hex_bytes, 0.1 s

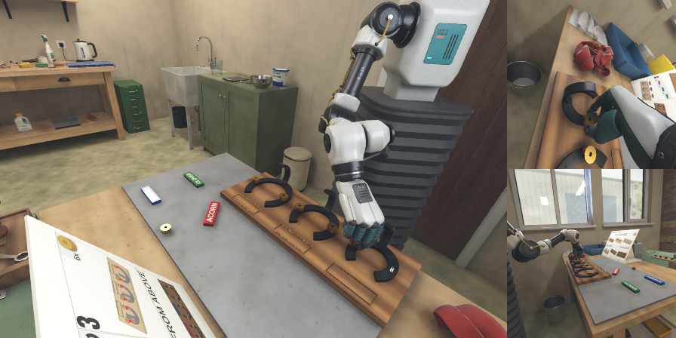R 248 391 386, 0 100 0, 29 0 -96, 10, tips 11 29 124, 17 62 126, 6 45 69, -10 42 62, -22 41 56. Base. Camera 447, 2 50 87, 100 -5 0

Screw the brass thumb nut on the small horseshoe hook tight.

800800800800800800E807ED7A68137F6859811800800800800800800800800800800800800
